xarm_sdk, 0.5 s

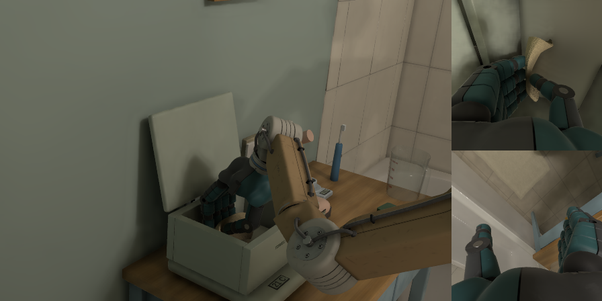R 662 -242 891, -1 0 -100, 0 100 0, 156, tips 0 -96 181, 43 93 184, 14 93 184, -14 93 184, -43 93 184. L 612 576 873, 30 32 -90, -65 -63 -44, 4, tips 0 19 181, 43 -11 185, 14 -11 185, -14 -11 185, -43 -11 185. Camera -551 811 1500, 92 -18 -36, -16 -98 7
right.set_servo_cartesian([661.7, -241.7, 891.2, -179.8, -0.7, -180.0])
right.set_gripper_position(850)
right.move_thumb(0.0, -95.8, 180.6)
right.move_index(42.7, 92.9, 183.7)
right.move_middle(14.2, 92.9, 183.7)
right.move_ring(-14.2, 92.9, 183.7)
right.move_little(-42.7, 92.9, 183.7)
left.set_servo_cartesian([611.8, 576.5, 873.3, -154.0, 1.0, -45.4])
left.set_gripper_position(21)
left.move_thumb(0.0, 19.1, 181.1)
left.move_index(42.7, -10.6, 184.6)
left.move_middle(14.2, -10.6, 184.6)
left.move_ring(-14.2, -10.6, 184.6)
left.move_little(-42.7, -10.6, 184.6)

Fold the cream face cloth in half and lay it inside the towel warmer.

right.set_servo_cartesian([661.8, -241.7, 891.2, -179.8, -0.7, -180.0])
left.set_servo_cartesian([601.9, 545.2, 852.0, -163.1, 0.7, -45.3])
left.set_gripper_position(0)
left.move_thumb(0.0, 8.3, 177.2)
left.move_index(42.7, -5.0, 182.3)
left.move_middle(14.2, -4.1, 182.1)
left.move_ring(-14.2, -4.2, 182.1)
left.move_little(-42.7, -4.7, 182.2)
